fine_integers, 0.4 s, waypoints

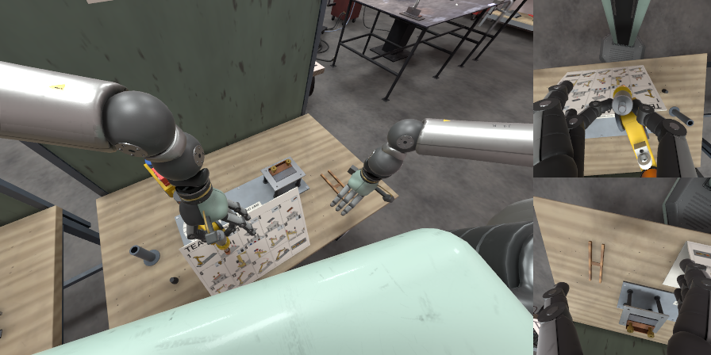R 376 -421 216, 15 -8 -99, -48 87 -14, 126, tips 0 -86 138, 23 85 140, 0 85 140, -23 84 140. L 296 46 377, -24 -4 -97, -8 100 -2, 20, tips 0 20 144, 23 -76 145, 0 -18 146, -23 -76 146. Base. Camera 123 -23 835, 54 -16 -83, -28 -96 0
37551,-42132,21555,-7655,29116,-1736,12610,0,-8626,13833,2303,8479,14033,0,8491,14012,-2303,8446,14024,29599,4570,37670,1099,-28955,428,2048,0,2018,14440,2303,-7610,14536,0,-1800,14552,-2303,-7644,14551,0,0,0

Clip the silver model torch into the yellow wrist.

37544,-42128,21556,-7652,29113,-1753,12610,0,-8664,13824,2303,8523,13995,0,8483,14012,-2303,8506,14044,29670,4580,36311,1097,-28955,423,518,0,843,14074,2303,-7628,14524,0,-64,13906,-2303,-7688,14532,-12,9,1
